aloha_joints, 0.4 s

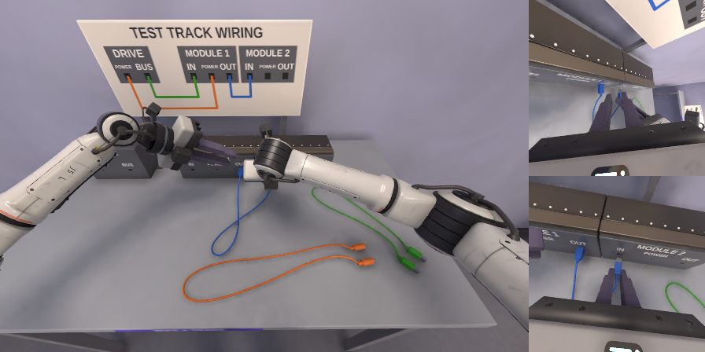R joints 67 10 -77 86 -146 83 69, 591 16 46, 57 4 -82, 7 -100 0, 15. L joints 47 46 -40 98 -98 59 53, 586 134 135, 45 -65 -61, 13 -63 77, 23. Torso joints 377. Base. Head 3 45. Camera 151 5 499, 71 4 -70, 6 -100 0
[0.820, 0.795, -0.696, 1.713, -1.719, 1.034, 0.918, 0.18, 1.167, 0.167, -1.350, 1.498, -2.546, 1.454, 1.197, 0.12, 0.377, 0.000, 0.000, 0.000, 0.060, 0.779]

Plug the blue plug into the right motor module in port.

[0.820, 0.795, -0.696, 1.713, -1.718, 1.034, 0.917, 0.18, 1.179, 0.145, -1.344, 1.431, -2.536, 1.421, 1.164, 0.00, 0.377, 0.000, 0.000, 0.000, 0.060, 0.779]
